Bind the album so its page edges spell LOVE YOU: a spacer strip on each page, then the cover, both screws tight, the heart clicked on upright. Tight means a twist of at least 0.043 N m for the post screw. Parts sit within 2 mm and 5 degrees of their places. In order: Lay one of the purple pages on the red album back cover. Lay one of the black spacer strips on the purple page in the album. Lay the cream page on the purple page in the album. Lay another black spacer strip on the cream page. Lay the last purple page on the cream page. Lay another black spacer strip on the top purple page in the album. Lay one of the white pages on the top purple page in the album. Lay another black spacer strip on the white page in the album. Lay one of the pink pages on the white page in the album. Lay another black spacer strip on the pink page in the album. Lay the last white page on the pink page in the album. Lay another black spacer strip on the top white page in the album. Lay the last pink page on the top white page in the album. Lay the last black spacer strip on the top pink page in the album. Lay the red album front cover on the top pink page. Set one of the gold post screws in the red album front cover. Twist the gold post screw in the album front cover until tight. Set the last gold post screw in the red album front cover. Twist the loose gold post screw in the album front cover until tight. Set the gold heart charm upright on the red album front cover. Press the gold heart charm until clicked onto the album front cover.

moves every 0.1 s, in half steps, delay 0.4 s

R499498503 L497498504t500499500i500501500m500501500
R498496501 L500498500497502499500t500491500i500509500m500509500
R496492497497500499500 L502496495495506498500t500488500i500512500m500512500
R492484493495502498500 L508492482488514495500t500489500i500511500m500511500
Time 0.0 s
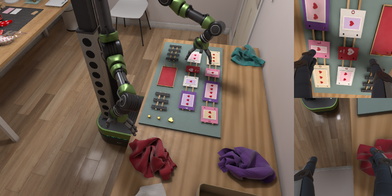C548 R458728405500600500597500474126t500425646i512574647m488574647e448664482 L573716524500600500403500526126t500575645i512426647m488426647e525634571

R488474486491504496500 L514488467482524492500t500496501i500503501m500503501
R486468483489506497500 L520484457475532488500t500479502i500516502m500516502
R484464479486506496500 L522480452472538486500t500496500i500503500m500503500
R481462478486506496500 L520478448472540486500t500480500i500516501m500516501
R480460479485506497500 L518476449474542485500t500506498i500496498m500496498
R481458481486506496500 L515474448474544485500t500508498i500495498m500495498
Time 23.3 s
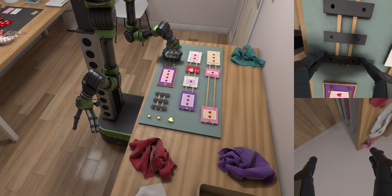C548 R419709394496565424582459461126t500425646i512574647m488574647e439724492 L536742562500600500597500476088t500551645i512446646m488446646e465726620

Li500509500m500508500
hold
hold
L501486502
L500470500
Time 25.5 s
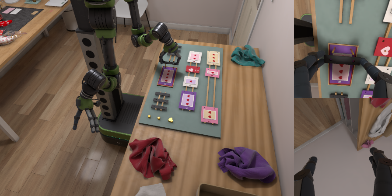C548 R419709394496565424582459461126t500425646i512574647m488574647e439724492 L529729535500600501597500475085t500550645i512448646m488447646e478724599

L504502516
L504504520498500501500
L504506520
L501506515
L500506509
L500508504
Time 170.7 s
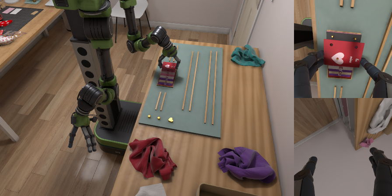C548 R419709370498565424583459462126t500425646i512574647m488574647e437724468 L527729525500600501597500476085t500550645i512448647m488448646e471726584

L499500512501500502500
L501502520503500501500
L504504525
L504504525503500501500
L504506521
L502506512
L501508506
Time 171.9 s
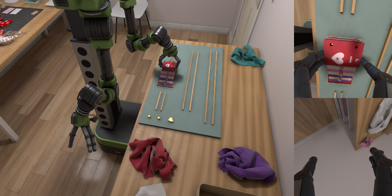C548 R419709370498565424583459462126t500425646i512574647m488574647e437724468 L528731529499600502597502476085t500550645i512448647m488448646e469726587

hold
L497500504
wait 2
L499502503
L499506503t500492500i500506500m500506500
Lt500497500i500502500m500502500
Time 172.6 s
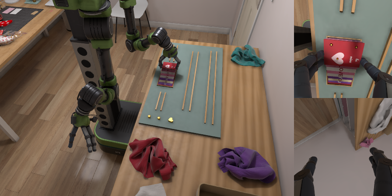C548 R419709370498565424583459462126t500425646i512574647m488574647e437724468 L528733529499600502597502476085t500550645i512448647m488448646e469726588

Lt500501500i500499500m500499500
Lt500502500i500498500m500498500
L498500501t500503500i500497500m500497500
Lt500504500i500496500m500496500
Lt500506500i500496500
Li500499500m500499500
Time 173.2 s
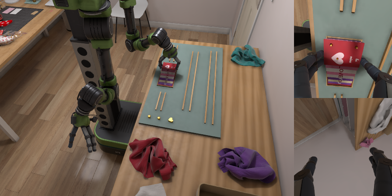C548 R419709370498565424583459462126t500425646i512574647m488574647e437724468 L528734529499600502597502476087t500551645i512447646m488447646e468726589

hold
hold
hold
hold
hold
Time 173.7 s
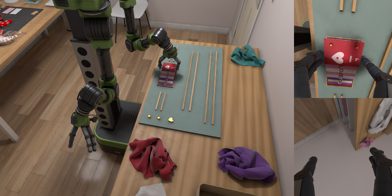C548 R419709370498565424583459462126t500425646i512574647m488574647e437724468 L528734529499600502597502476097t500557645i512442647m488443646e468726588

hold
R499496503 L499496503
R499488503e500490500 L499488503e500490500
R499476503e500478500 L499476503e500478500
R499460503e500462500 L499462503e498462501
R497448504e499452498 L499450503e500452500
R497436504e501444493 L497438504e503446496
R497434504e501442493 L497434504e503444496
R499434503e501442493 L499434503e503444496
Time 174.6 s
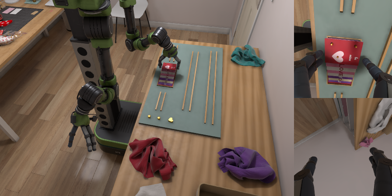C548 R419707370498565424583459462126t500425646i512574647m488574647e437723468 L528731529499600502597502476098t500558645i512443647m488443646e468725588

R498438501e500442496 L499438503e501444497
R498438501e501444497 L499440503e502444499
R499442503e500444500 L499446503e498444501
R499442503e500444500 L499444503e500444500
R499442503e500444500 L499444503e500444500
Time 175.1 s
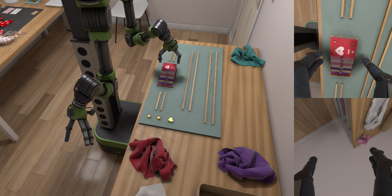C548 R419694371498565424583459462126t500425646i512574647m488574647e437713467 L528719529499600502597502476098t500558645i512443647m488443646e469715588

R497444504e501444502 L499444503e498444501
R497444504e499444503 L499444503e498444501
R497444504e499444503 L497444504e498444501
R499444503e501444502 L497444504e498444501
R499442503e500444500 L497444504e500444500
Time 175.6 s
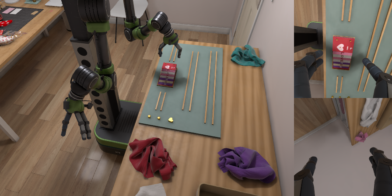C548 R419683370498565424583459462126t500425646i512574647m488574647e437702467 L528708529499600502597502476098t500558645i512443647m488443646e469703588

R499442503e500444500 L498444501e500444500
R499442503e500444500 L498444501e500444500
R497442504e500444500 L499444503e500444500
R497444504e499444503 L499446503e498444501
R497452504e500446509 L499452503e497444506
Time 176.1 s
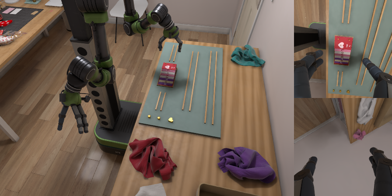C548 R419672370498565424583459462126t500425646i512574647m488574647e437690467 L528697529499600502597502476098t500558645i512443647m488443646e469692588

R499464503e501454511 L497464504e495454507
hold
hold
L499496503
R497496504
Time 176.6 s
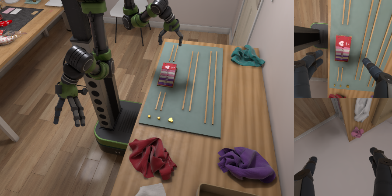C548 R419661370498565424583459462126t500425646i512574647m488574647e437679467 L528687529499600502597502476098t500558645i512443647m488443646e469681588

hold
R497496504
hold
B500497500
B500488500
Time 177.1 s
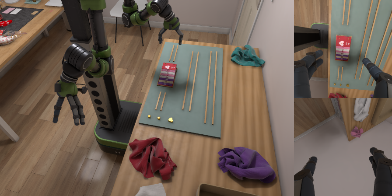C548 R419660370498565424583459462126t500425646i512574647m488574647e437676468 L528685529499600502597502476098t500558645i512443646m488443646e468677589

B499475500
L495498496502500499500 B498461500
B498452499
B498448499
B498450499
L500500504 B499457500
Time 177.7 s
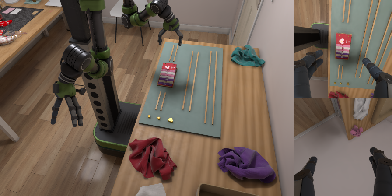C548 R418659366498565424583459463126t500425646i512574647m488574647e436676464 L527685524499600502597502476098t500558645i512443647m488443646e467677584

B499469500
B500483500
hold
hold
hold
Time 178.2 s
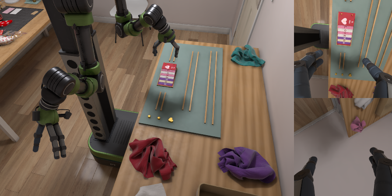C548 R410661339498566425583459462126t500425646i512574647m488574647e429676440 L519685497499600503597501476098t500558645i512443647m488443646e460677560

hold
hold
hold
hold
hold
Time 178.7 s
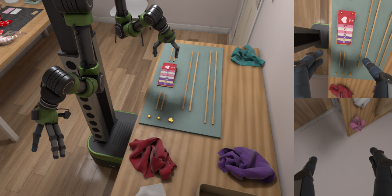C548 R410659339498565424583459462126t500425646i512574647m488574647e428676436 L519685497499600502597502476098t500558645i512443647m488443646e459677556

hold
L495498482500496500500t500495500i500505500m500506500
L489498454500490500500t500487500i500512500m500513500
R497500499 L482498414500486500500t500487500i500512500m500513500
L479498387499482498500t500487500i500512500m500513500
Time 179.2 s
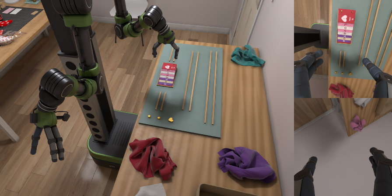C548 R409660338498565424583459462126t500425646i512574647m488574647e428676436 L518685496499600503597502476098t500558645i512443647m488443646e459677556

L475498369497480499500t500488500i500512500m500513500
L473498358497478499500t500488500i500512500m500512500
L471498357497478499500t500488500i500512500m500512500
L472500356497476499500t500488500i500512500m500512500
L472510359497476499500t500493500i500508500m500506500
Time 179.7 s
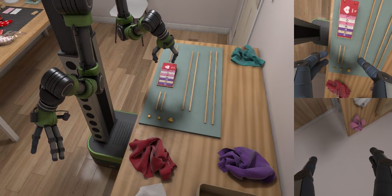C548 R410660338498565424583459462126t500425646i512574647m488574647e428676436 L516685483499600503599501483069t500543645i512457646m488458646e463676548

L474526363497476499500i500503500
L476558380497476499500t500497500i500503500m500502500
L480588400497476499500t500498500i500501500m500501500
L484614425497474499500t500495499i500504499m500503500
L487630446497476499500t500499500i500501500m500500501
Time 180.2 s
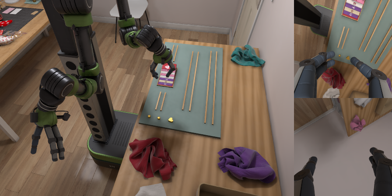C548 R410660338498565424583459462126t500425646i512574647m488574647e428676436 L511686453499600502600501499037t500527645i512473647m488473646e468670527

L493640465497476499500t500496499i500503500m500502500
L495640478497478499500t500501500m500502500
L496630488497478499500t500498500
L496612493497480499500t500501501i500499500m500499500
L496588497497482499500t500501501i500500501m500501500
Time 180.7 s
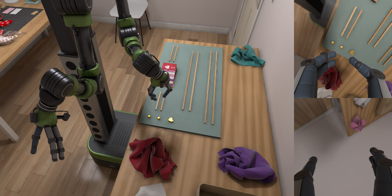C548 R409660338498565424583459462126t500425646i512574647m488574647e428676436 L508705435499600502599500516032t500524645i512475646m488475647e468664514

L496564502497484499500i500500501
L499536503i500501500m500501500
L499516503
hold
L497500504500498500500
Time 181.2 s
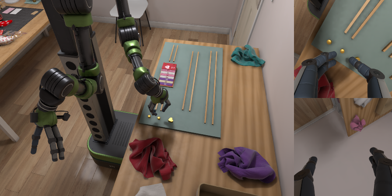C548 R410660338498565424583459462126t500425646i512574647m488574647e428676436 L507729432500600501595500530030t500524646i512476647m488476646e469662510

hold
hold
hold
L499512503
L499524503
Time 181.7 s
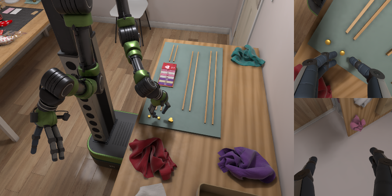C548 R410660338498565424583459462126t500425646i512574647m488574647e428676436 L507732432500600500594500534030t500524646i512477647m488477646e469661509

L500534504
L500536504
L499534503
L499530503
L498522501
L499516503
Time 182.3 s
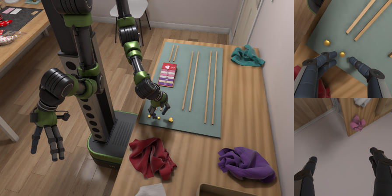C548 R410660338498565424583459462126t500425646i512574647m488574647e428676436 L507736432500600500594500534030t500524646i512477647m488477646e469660508

hold
hold
hold
Lt500496500i500504500m500504500
Lt500495500i500505500
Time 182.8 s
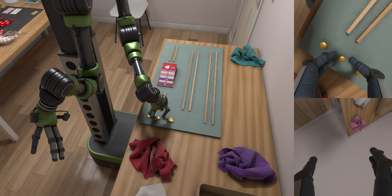C548 R410660338498565424583459462126t500425646i512574647m488574647e428676436 L507741432500600500594500534029t500524646i512477647m488477646e470659506

Lm500504500
Lt500495500i500505500m500504500
Lt500495500i500505500m500504500
Lt500495500i500505500m500504500
Lt500495500i500505500m500505500
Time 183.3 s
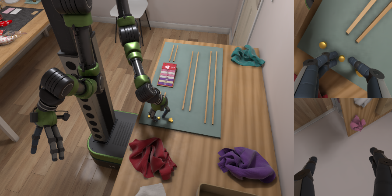C548 R409660338498565424583459462126t500425646i512574647m488574647e428676436 L508741432500600500594500534025t500522646i512480647m488479646e470658505

Lt500495500i500505500
Lt500494500i500505500m500505500
Lt500494500i500505500m500505500
Lt500499500i500501500m500505500
Lm500505500
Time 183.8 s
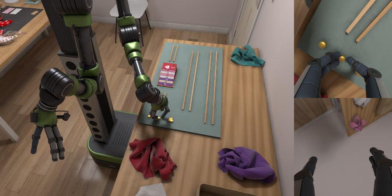C548 R410660338498565424583459462126t500425646i512574647m488574647e428676436 L508741432501600500594499534015t500517646i512486647m488485646e470658505

Lt500495498i500503498m500501499
Lt500491497i500506498m500503498
Lt500487495i500509497m500505497
Lm500506497
Lt500490496
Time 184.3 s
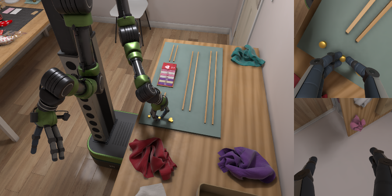C548 R410660338498565424583459462126t500425646i512574647m488574647e428676436 L508741432501600500594500534008t500515646i512489647m488491647e470658505

hold
hold
L496482505500494500500
L497458508500488500500
L501422515500480500500
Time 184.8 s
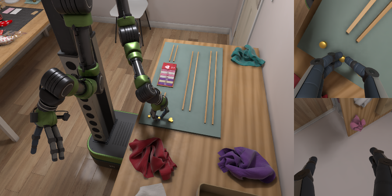C548 R409660338498565424583459462126t500425646i512574647m488574647e428676436 L508742432500600500594500534004t500512645i512491646m488491646e470658505

L508398532500476500500
L518400565500474500500
L528418596500472500500
L538450625500470500500
L544474640500468500500
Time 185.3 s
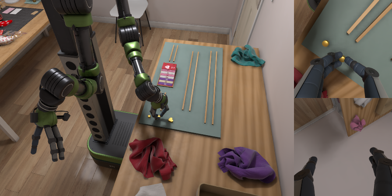C548 R410660338498565424583459462126t500425646i512574647m488574647e428676436 L507737433500600500592500539005t500512645i512490647m488490646e469660507

L546490645500466500500t500491497i500509496m500507497
L547496647502466499500
L547498647503464501500
L545500648503464501500
L545500646500464500500
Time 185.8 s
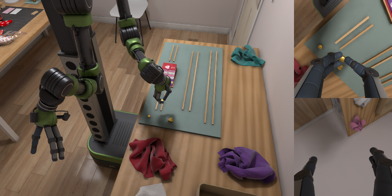C548 R410660338498565424583459462126t500425646i512574647m488574647e428676436 L513722450500600499583500556005t500512645i512490647m488490646e469668522

L545500646500464500500
L545500646502464499500
L545500648502464499500
L545500646502466499500
L546500645502466499500
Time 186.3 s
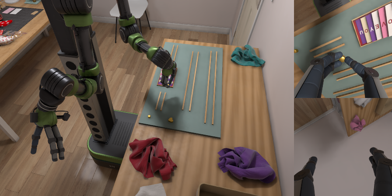C548 R410660338498565424583459462126t500425646i512574647m488574647e428676436 L523722479500600499567501574005t500512645i512491647m488490646e467675540

L545500643502468499500
L544502641502468499500
L538510629500470500500
L532518609500472500500
L523528578502476499500
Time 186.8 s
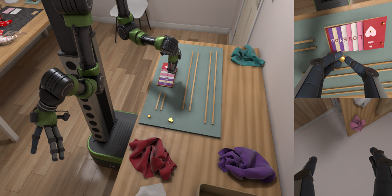C548 R410660338498565424583459462126t500425646i512574647m488574647e428676435 L532722508500600499547501588005t500512645i512491647m488490646e463677553

L514532549502478499500
L506524524
L501514511
hold
hold
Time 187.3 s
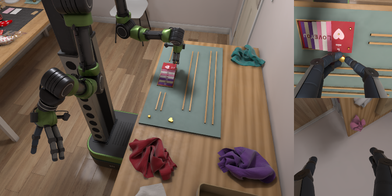C548 R410660338498565424583459462126t500425646i512574647m488574647e428676435 L540724532499600499528501596005t500512645i512491647m488490646e461677557

hold
hold
L491500505
L481502507500498500500
L475502508
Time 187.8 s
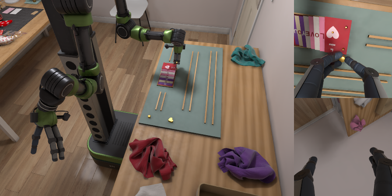C548 R410660338498565424583459462126t500425646i512574647m488574647e428676435 L541727535500600500522500598005t500512645i512491647m488490646e461677558

L475504508
L480504506
L487508505
L493508504
L497508504
L499508503
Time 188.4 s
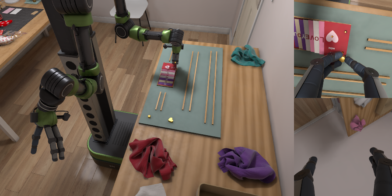C548 R410660338498565424583459462126t500425646i512574647m488574647e428676435 L538728536500600500521500598005t500512645i512491647m488490646e458677559

L499508503
L498506501
L498506501t500492497i500510496
hold
hold
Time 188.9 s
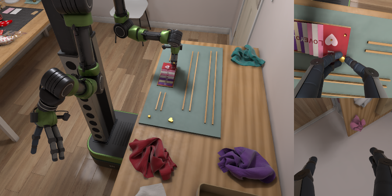C548 R410660338498565424583459462126t500425646i512574647m488574647e428676435 L537730536500600500521500598005t500512645i512491647m488490646e457677560

hold
L501502502500542500500
L501502502500584500500
L503502501500618500500
L503502501499630498500
L502502499499634498500
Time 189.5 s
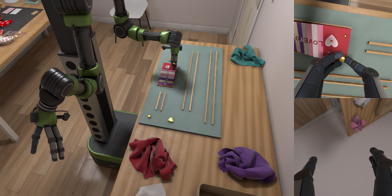C548 R409660338498565424583459462126t500425646i512574647m488574647e428676436 L537730536500600500521500598004t500512645i512491647m488491646e457677560

L502502499499636498500
L502502499501638497500
L502502499500630496500t500494498i500507497m500504499
L501500502500598496500t500498499i500503499m500501499
L500498504498554496500t500501500i500499500m500499500
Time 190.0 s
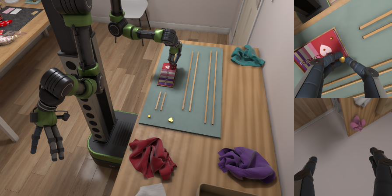C548 R409660338498565424583459462126t500425646i512574647m488574647e428676436 L537730536499600500579501562004t500512645i512491647m488491645e447677565

L498498505499490498500t500502500i500498500m500498500
L498500505499434498500t500503500i500497500m500497500
L498500505500390500500t500504500i500496500m500496500
L499500507499366498500t500505500i500494500m500494500
L499498507499354498500
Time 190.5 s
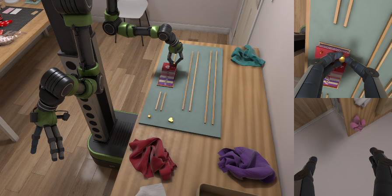C548 R409660338498565424583459462126t500425646i512574647m488574647e428676435 L537730536500600501599500489006t500513645i512490647m488490646e439676566

L500498504501350497500t500501500m500497501
L499498503502348499500
L499498503502350499500t500498500i500502500m500500501
L498496501502380499500t500495500i500506500m500505500
L499498503503420501500t500495500
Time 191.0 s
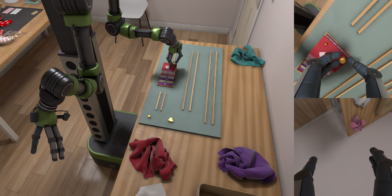C548 R409660338498565424583459462126t500425646i512574647m488574647e428676435 L536731537499600500585501552018t500519646i512484647m488484646e445677566

L496498502501460502500t500495500i500506500m500506500
Lt500495500i500501500m500501500
L497500504498528501500t500495500
L501500502500578500500t500497500i500500499
L501500502500620500500t500497498i500506498m500505498
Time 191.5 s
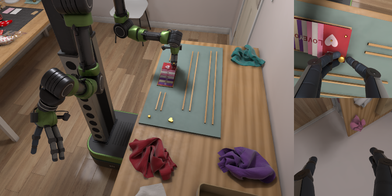C548 R410660338498565424583459462126t500425646i512574647m488574647e428676435 L537730537501600500511500599012t500515646i512487647m488486647e458677559

L500498500500642500500t500495497i500509497m500509497
L500498500500648500500t500491496i500510497m500510497
L500498500501650497500t500491496i500508497
L500498500501648497500i500506498
L500498500498644496500m500507497
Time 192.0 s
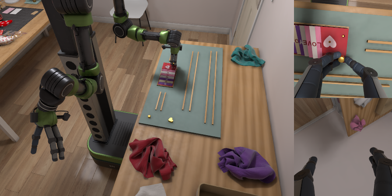C548 R410660338498565424583459462126t500425646i512574647m488574647e428676435 L537730537500600500535500594007t500511646i512487647m488486647e454677561

L500498500498620496500t500495498i500503499m500503499
L501498502498582496500t500499500i500499500m500499500
L499498503500522496500t500501500i500498500m500498500
L499498503499460498500t500503500i500497500m500497500
L497500504499410498500t500504500i500497500m500497500
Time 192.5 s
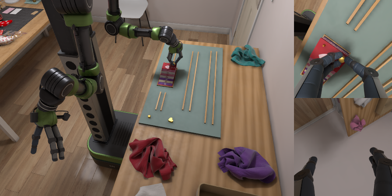C548 R410660338498565424583459462126t500425646i512574647m488574647e428676435 L537730536498600501598502520005t500512645i512491646m488489647e441676567

L500500504499376498500t500505500i500494500m500495500
L500498504499360498500t500504500m500497500
L502498504501352497500t500502500
L500496504501350497500
L499498503502348499500
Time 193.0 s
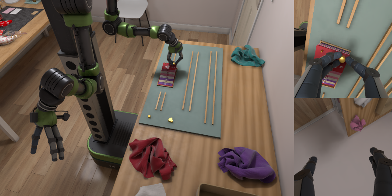C548 R409660338498565424583459462126t500425646i512574647m488574647e428676435 L537730536499600500600501508011t500515646i512488647m488486647e440676567

L497498504502360499500t500495500i500505500m500505500
L496498502501398502500
L497498504501440502500t500495500i500505500m500506500
Lt500495500i500502500m500506500
L499498503500506500500t500495500i500500499m500501500
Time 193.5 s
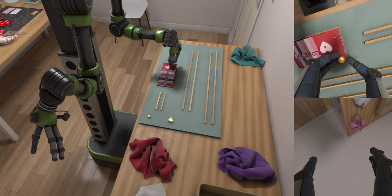C548 R410660338498565424583459462126t500425646i512574647m488574647e428676435 L537730537501600499548500588019t500519646i512483647m488483647e452677562

L499500503500554500500t500495500m500500499
L501500502500600500500t500498499i500504499m500505498
L502500499500632500500t500495497i500507498m500508497
L500500500500644500500t500492495i500510497m500511496
L500500500500650500500t500491495i500508497
